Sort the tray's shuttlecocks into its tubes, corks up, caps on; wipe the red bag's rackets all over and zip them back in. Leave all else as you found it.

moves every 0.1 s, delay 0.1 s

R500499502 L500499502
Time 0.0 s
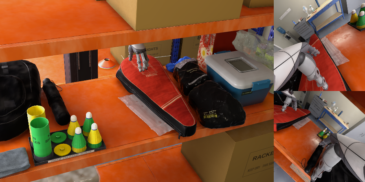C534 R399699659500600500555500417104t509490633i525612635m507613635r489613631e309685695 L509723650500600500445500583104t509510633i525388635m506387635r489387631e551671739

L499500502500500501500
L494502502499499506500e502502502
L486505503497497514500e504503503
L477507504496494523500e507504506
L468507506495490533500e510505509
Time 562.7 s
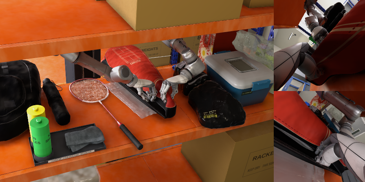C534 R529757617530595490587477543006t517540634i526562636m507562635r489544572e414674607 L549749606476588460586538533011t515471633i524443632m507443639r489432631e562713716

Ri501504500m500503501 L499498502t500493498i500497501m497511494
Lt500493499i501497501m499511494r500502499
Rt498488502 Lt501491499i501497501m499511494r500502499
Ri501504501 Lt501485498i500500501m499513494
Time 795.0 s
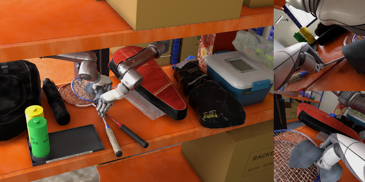C534 R464758628488598517581499558012t515528635i526555636m507557638r489554631e371689629 L470760587475596486581528551000t518455633i525445636m507444636r489446631e544704682

R463501479t507552475
R468502486t507552475e483495506
R480502491t507552475
R504500492499503500500t507552475
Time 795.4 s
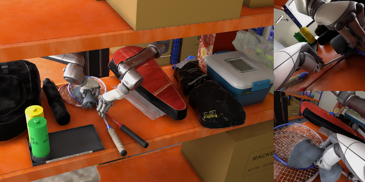C534 R449758619490598515582500557012t515528635i527555636m507557638r489554631e362688633 L471760587475596486581528552000t518455633i525445636m507445636r489446631e544704682

R524500492497505499500t507552475
R531500492497505499500t507552476
R526501494497505499500t507552476
R515499498t507552475
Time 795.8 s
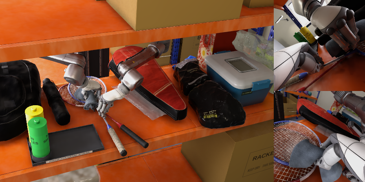C534 R455758614492599513585500553012t515528635i526555636m507557638r489554631e365688631 L471760587475596486581528552000t518455633i525445636m507445636r489446631e543704682

Rt507552475
Rt507552475
Rt507552475
Rt507552475
Rt507552475
Rt507552475
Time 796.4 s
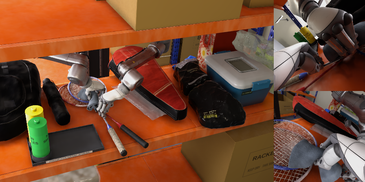C534 R458758613493599512586500552012t515528635i526555636m507557638r489554631e367689631 L471760587475596486581528552000t518455633i525445636m507445636r489446631e544704682

Rt507552475
Rt507552475
Rt507552475
Rt507552475
R500500501t507552475
Rt507552475
Rt507552475
Rt507552475
Rt507552475
Rt507552475
Rt507552475
Rt507552475
Rt507552475
Rt507552475
Rt507552475
Rt507552475
Rt507552475
Rt507552475
Rt507552475
Rt507552475
Rt507552475
Rt507552475
Rt507552475
Rt507552475
Rt507552475
Rt507552475
Rt507552475
Rt507552475
Rt507552475
Rt507552475
Rt507552475
Rt507552475
Rt507552475
Rt507552475
Rt507552475
Rt507552475
Rt507552475
Rt507552475
Rt507552475
Rt507552475
Rt507552475
Rt507552475
Rt507552475
Rt507552475
Rt507552475
Rt507552475
Rt507552475
Rt507552475
Rt507552475
Rt507552475
Rt507552475
Rt507552475
Rt507552475
Rt507552475
Rt507552475
Rt507552475
Rt507552475
Rt507552475
Rt507552475
Rt507552475
Rt507552475
Rt507552475
Rt507552475
Rt507552475
Rt507552475
Rt507552475
Rt507552475
Rt507552475
Rt507552475
Rt507552475
Rt507552475
Rt507552475
Rt507552475
Rt507552475
Rt507552475
Rt507552475
Rt507552475
Rt507552475
R500500506500500500500t507552475
R497501517502497501500t507552475
R501502527503496502500t507552475
R514504532503497503500t507552476e513502495
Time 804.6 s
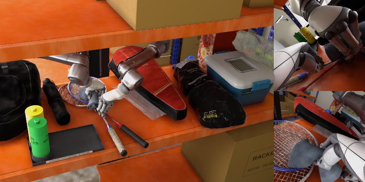C534 R458758616492599513584500554012t515528635i526555636m507556638r489554631e367689631 L471760587475596486581528552000t518455633i525445636m507445636r489446631e544704682

R523506536503497503500t507552476e521505492 Le496507499
R523507540504496503500t507552476e521506493
R517505543505495503500t507552476
R509504546506494504500t507552476
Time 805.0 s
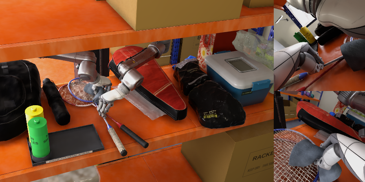C534 R465759630487598517581501558012t515528635i526555636m507556638r489553631e372689628 L471760587475596486581528552000t518455633i524445635m507445636r489446631e544704682

R501503547506493505500t507552476
R495502546507492506500t507552476
R488501545507492506500t507552476e507503498
R481501542507492506500t507552475e503502499 Le496504499
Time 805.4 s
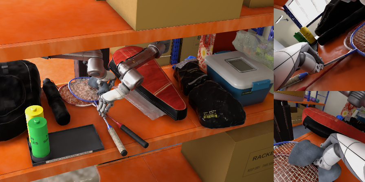C534 R467760650479595523575501566012t515528635i526555636m507556638r489553630e377691627 L471760587476596486581528552000t518455633i524445635m507445636r489446631e544704682

R475500538507492506500t507552475e498502501
R470499535507492507500t507552475e495503502
R467499530506492506500t507552475e491502503
R466498523505492505500t507552475e488499504
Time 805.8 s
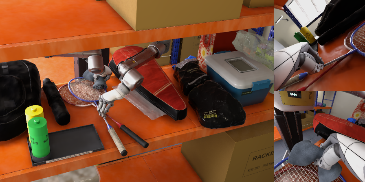C534 R458760666468590528568501573012t515528635i526555636m507556638r489552630e375691627 L471760587476596486581528552000t518455633i524445635m507445636r489446631e544704682

R474499514504495504500t507552475e492500502
R494500503502498502500t507552475
R515502493500501499500t507552475
R530503484498504496500t507552475
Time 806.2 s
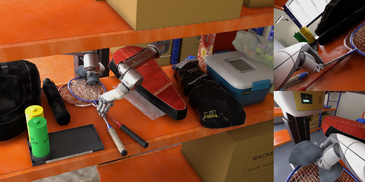C534 R448759673462588530564501577011t515528635i526555636m507555637r489552630e371690629 L471760587476596486581528552000t518455633i524445635m507445636r489446631e544704682

R535503476496505495500t507552475
R533502469495506494500t507552475
R528501463494507493500t507552475e510501499
R522501459494507493500t507552475e504498499
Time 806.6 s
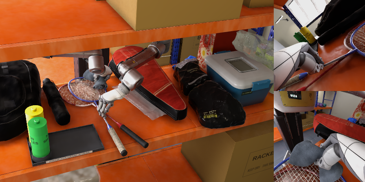C534 R461760663470591528569501572012t515528635i526555636m507556638r489553630e377692627 L471760587476596486581528552000t518455633i524445635m507445636r489446631e544704682

R517501457494508493500t507552476
R512500456494508494500t507552476
R505498454493508494500t507552476
R497498455493507495500t507552475
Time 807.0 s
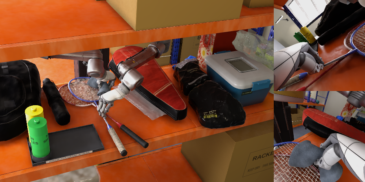C534 R468760645481596523577500564012t515528635i526555636m507556638r489554631e377691627 L471760587476596486581528552000t518455633i524445635m507445636r489446631e543704682

R494498466495505496500t507552475
R497499485t507552475
R502501506500500501500t507552475
R507502527502497503500t507552475e511500497
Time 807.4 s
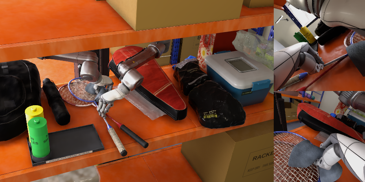C534 R466760632487598518581500559012t515528635i526555636m507557638r489554631e373691628 L471760587476596486581528552000t518455633i524445635m507445636r489446631e543704682

R506502541504495504500t507552475e515501496
R500502546505494505500t507552475e513501497
R491502545506494506500t507552476
R486500543507493506500t507552476
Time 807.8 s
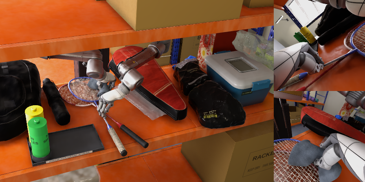C534 R468760646480596522576501565012t515528635i526555636m507556638r489554631e377691627 L471760587476596486581528552000t518455633i524445635m507445636r489446631e544704682

R480501542507492506500t507552476
R475500540506492507500t507552476
R470499535506493507500t507552475e494500502
R464498528506493506500t507552475e488498504
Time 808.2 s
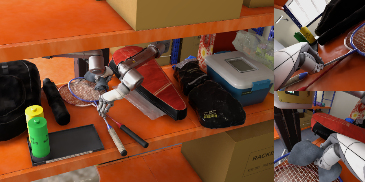C534 R460760664470591527569501573012t515528635i526555636m507556638r489552630e377692627 L471760587476596486581528552000t518455633i524445635m507445636r489446631e543704682

R467498520505494505500t507552475e489498503
R479499512504496504500t507552475 Le497505498
R498500501502498501500t507552475
R518503491499501498500t507552475
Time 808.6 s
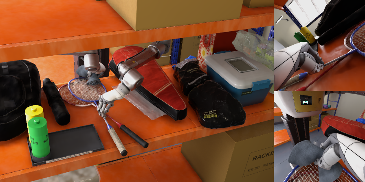C534 R448759673462588530564501577011t515528635i526555636m507555637r489552630e371690629 L471760587476596486581528552000t518455633i524445635m507445636r489446631e544705682

R531503482497504496500t507552475
R535502474496506495500t507552475
R532502467495507494500t507552475
R527501463494507493500t507552475
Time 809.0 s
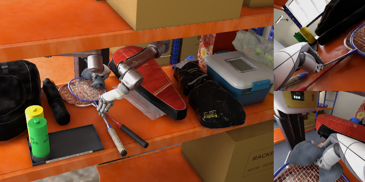C534 R458760666468590529568501573012t515528635i526555636m507556638r489553630e376691627 L471760587476596486581528552000t518456633i524445635m507445636r489446631e544704682

R522500460494507493500t507552475
R517500457494508493500t507552476
R510499454493508493500t507552476e496498502
R502498453493507494500t507552476e491494502
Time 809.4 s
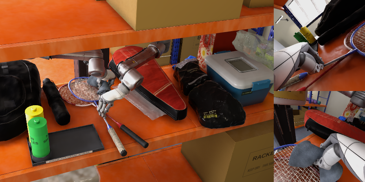C534 R467760649479595524575500566012t515528635i526555636m507556638r489554631e377692627 L471760587476596486581528552000t518456633i524445635m507445636r489446631e544704682

R493498454493507495500t507552475
R486497457494507496500t507552475
R480496459495506497500t507552475
R477496464496505498500t507552475
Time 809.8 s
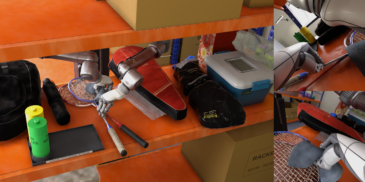C534 R465759630488598517581500558012t515528635i526555636m507557638r489554631e372690629 L471760587476596486581528552000t518455633i524445635m507445636r489446631e543704682

R482496469497505498500t507552475
R494498473497506498500t507552475
R503500479497505498500t507552475
R505499490497503499500t507552475
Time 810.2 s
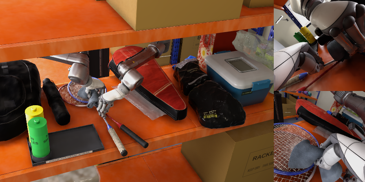C534 R458758616492599514585500553012t515528635i527555636m507557638r489555631e367689631 L471760587476596486581528552000t518455633i524445635m507445636r489446631e543704682

R502499498498502500500t507552475
Rt507552475e503497499
Rt507552475 L500505502
Rt507552475
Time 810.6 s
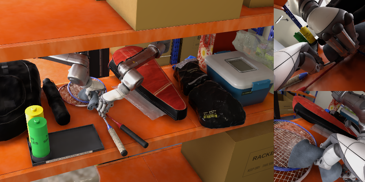C534 R459758614493599512586500551012t515528635i527555636m507557638r489555631e367689631 L471760587476596486581528552000t518455633i524445635m507445636r489446631e544704682

Rt507552475
Rt507552475 L502499502t499501500i500501499m499502499r500497501
Rt507552475 L506486502t497513502i501488502m500489501r500485502
Rt507552475 L512474506t495526502i503472502m501474501r500473502
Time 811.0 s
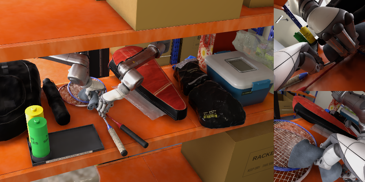C534 R459758614493599512586500551012t515528635i527555636m507557638r489555631e367689631 L471760587476596487581528552000t518456633i524445635m507445636r489446631e544704682

Rt507552475 L518466518500497499500t495530501i501469501m500469501r500471500
Rt507552475 L523467531501495498500i499477498m499480498r500482499e539464517
R501499502t507552475 L525471541501493497500m499488498r500488499e544458524
Rt507552475 L525475546502492497500e541459528
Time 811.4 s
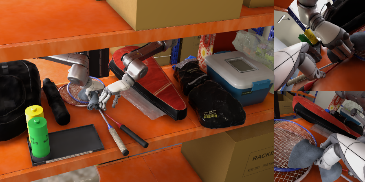C534 R459758613493599512586500551012t515528635i527555636m507557638r489555631e367689631 L478749593478597486579526555054t513485635i526414637m507416636r489415632e556693686

Rt507552475 L522478549502492497500i500499500
Rt507552475 L515482551503493497500
Rt507552475 L502488554504494497500
Rt507552475 L489494555504495497500
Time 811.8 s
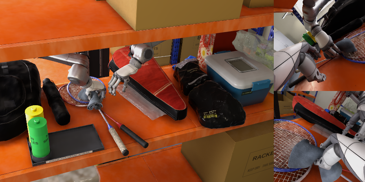C534 R459758613493599512586500551012t515528635i527555636m507557638r489555631e367689631 L488739612484598486574521564062t512488634i525410635m506410635r489409632e573677699

Rt507552475 L479499553504496497500
Rt507552475 L471502550505497497500
Rt507552475 L465504545505497496500
Rt507552475 L458508533505499496500
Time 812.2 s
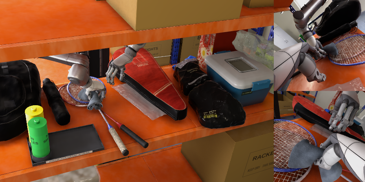C534 R459758613493599512586500551012t515528635i527555636m507557638r489555631e367689631 L482738634490599490570515570062t512488634i525410636m506410635r489409632e579680704

Rt507552475 L451511516504501496500
Rt507552475 L446514504504502496500
Rt507552475 L445515498504501496500e450505462
Rt507552475 L451517497504501497500e455505468
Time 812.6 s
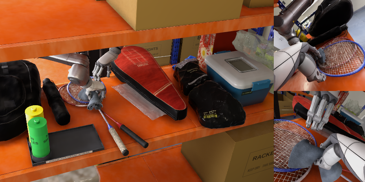C534 R459758613493599512586500551012t515528635i527555636m507557638r489555631e367689631 L463743644496600496570506571062t512488634i525410636m506410635r489409632e566683693

Rt507552475 L463519498502501498500
Rt507552475 L478521499501501499500
Rt507552475 L490525500
Rt507552475 L497525501
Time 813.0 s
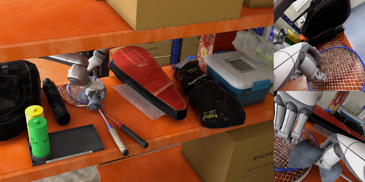C534 R459758613493599512586500551012t515528635i527555636m507557638r489555631e367688630 L446751643500600500571499570062t512488634i525410636m506410635r489409632e550687683

Rt507552475 L500524502
Rt507552475 L500518502
Rt507552475
Rt507552475
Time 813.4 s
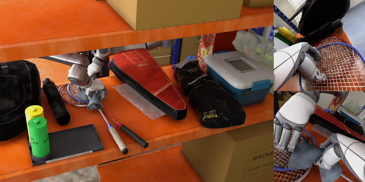C534 R459758613493599512586500551012t515528635i527555636m507557638r489555631e367688630 L445760643500600500571500570062t512489634i525411635m506411635r489409632e549695683

Rt507552475 L501504501m500499501
Rt507552475 Lt500499499
R501499501499504500500t507552475 Lt500498499
R501500502497510499500t507552475
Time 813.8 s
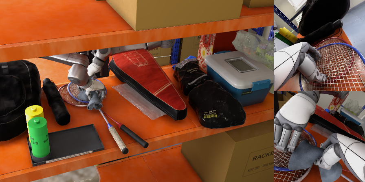C534 R459758613493599512586500551012t515528635i527555636m507557638r489555631e367688630 L445760643499600499571501570062t512489634i525411635m506411635r489409632e549696683

R501500503496515499500t507552475 Li500499500m501498501
R501501503496518499500t507552475
R502501503495519498500t507552475 Lt500497501m501498502
R502501503495520498500t507552475
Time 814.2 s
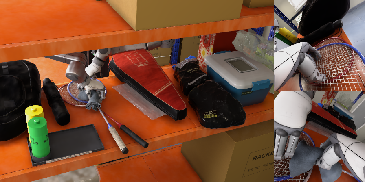C534 R459758614496600508595502532012t515528635i526555636m507557638r489555631e362686633 L445760643500600499571501570061t512489633i525411635m506411635r489409632e549696683

R502502504495520498500t507552475 Lm501497502
R503503504495519498500t507552475
R504503500496517498500t507552475
R506503493497513498500t507552475e500501500 Lm500496502
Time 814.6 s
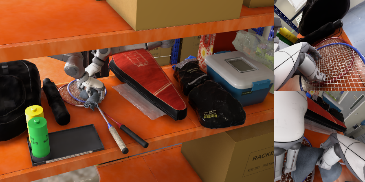C534 R460758614499600501600501506012t515528635i526555636m507557638r489555631e357684636 L445760643500600499571501570060t512488634i525410635m507412635r489409632e549696683

R510503482498511498500t507552475e508505496 Lt500499499
R515503470499511497500t507552475e513508493
R518503463500512496500t507552475e516513491 Lm501496501
R519504460499513496500t507552475e518513491 Lm501496501
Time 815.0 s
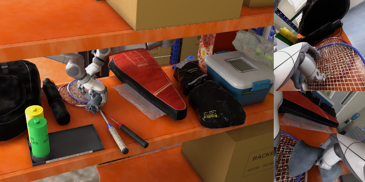C534 R465758605502600500600498491012t515528635i527555636m507557638r489555631e359684635 L445760643500600499571501570060t512487634i525410635m506411636r489409632e549696683

R520503460498514497500t507551475
R520503460498514497500t507551475 Lm501496501
R519504459498514496500t507550477 Lt500501501
R518504459498513496500t506546481i492475488m498482490r499495497
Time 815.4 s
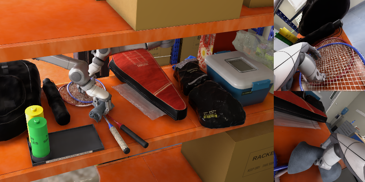C534 R473758588506600498596493473012t515528635i527555636m507557638r489555631e367688631 L445760643500600499571501570061t513486633i525410635m507408635r489409632e549696683

R517504463498512497500t506545481 Lt500502501
R515503469499511498500t506546480 Lm500499501
R508503483499507498500t506547480i492474487 Lm500500501
R498504503499501500500t507548479m500481489r501495498
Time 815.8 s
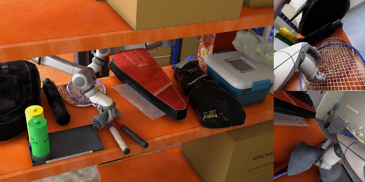C534 R479758574510599496591490460012t515528635i526555636m505557638r488555631e375693628 L445760643500600499571501570061t512486634i525410635m507408635r489409632e548696683

R489504521499495502500t507549478i491473486 Lt500503500m500500501
R483504534500491503500t507550477e482492505 Lm500500501
R481504540501489503500t507551476i491472485 Lm500500501
R480505541501489503500t507551476m499481489r500495498 Lt500503500m500500501
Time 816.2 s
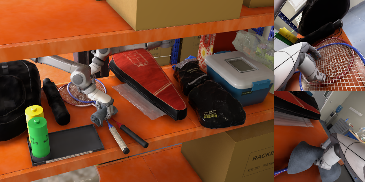C534 R475758583508600496595491469011t515528635i526555636m506556638r489554631e371691629 L445760643500600500572500570061t512487634i525410635m507409635r489409632e548696683

R481505539501489503500t507551476 Lm500501501
R484505535502489504500t507551476r500495498
R490505524502492503500t507551476
R499504505501498501500t507551476m497481489 Lm499500501
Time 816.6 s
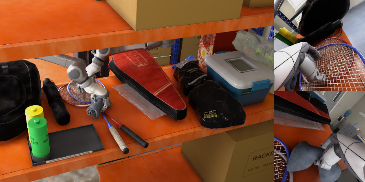C534 R468758598504600498598495482011t515528635i526555636m508556638r489553631e362688633 L445760643500600499572501570062t512488634i525410635m507410635r489409632e549696683

R507504486501504499500t507551476r500495498
R514503472500508498500t507551476 Lm499501501
R518503464499510498500t507550476e524508490
R520504461499511497500t506547480i492475487m498483490 Lm500501501
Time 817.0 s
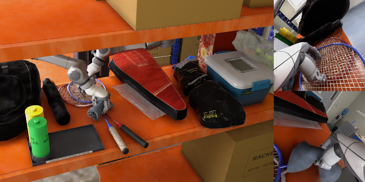C534 R471758591506600498597493475011t515528635i526555636m507556638r488553631e364689632 L445760643500600499572501570063t512489634i525410635m506410636r489409632e549696683

R519504461499512497500t506544482i492476488r501495498
R517503464499511497500t506545481 Lt500499500
R513503474499508498500t506546481
R504503491t506547480i491475487
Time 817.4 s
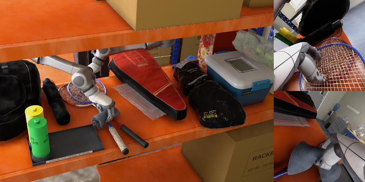C534 R478758575510599496591490461012t515528635i527555636m505556638r489554632e374692628 L445760643500600499572501570063t512489634i525410635m506410636r489409632e549696683

R495504510499498500500t506548479i491474487m500482490r500494497
R487504526500493502500t507549478i491474486 Lm500502500
R483504535501491503500t507549477i491473486m500481489 Lt500499500
R483505535501491503500t507550477i491472485 Lt500498500
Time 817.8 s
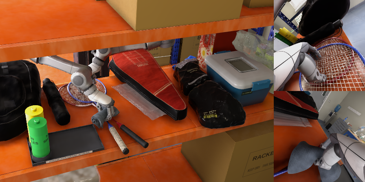C534 R476758580509600496594491466011t515529635i526555636m506557638r489554631e372692629 L445760643500600500572500570063t512489634i525410635m506410635r489409632e549696683

R488505526501493502500t507551476
R497505508501498501500t507551476i491471485
R506505489501503500500t507551476m500481489e513501495 Lt500497501
R513504474500508499500t507551476e520505493
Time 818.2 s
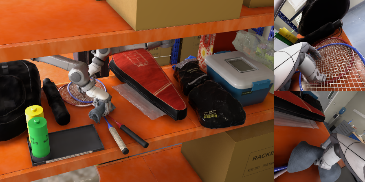C534 R473758588507600497596492472011t515528635i526555636m505556638r489553631e366690631 L445760643500600499572500570063t512489634i525410635m506409635r489409632e549696683

R518504464499511498500t507552476
R520503462498512497500t507552476 Lt500499500i500501500
R520501462498513496500t507552476 Lt500493499i500504500
R520499462497513495500t507552476 Lt501486499i499508500m500504500
